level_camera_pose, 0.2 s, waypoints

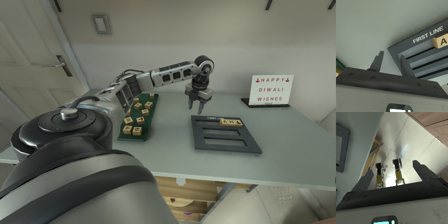R 344 210 36, 0 100 0, 61 0 -79, 110. L 133 324 448, 1 100 6, 70 4 -71, 44. Base. Head 52 37. Camera 394, 0 61 80, 100 0 0
R586553259500600500561500421110 L533581362501600506570504429044 B500500500 E500500

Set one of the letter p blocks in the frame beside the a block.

L519581367500600505591502458044
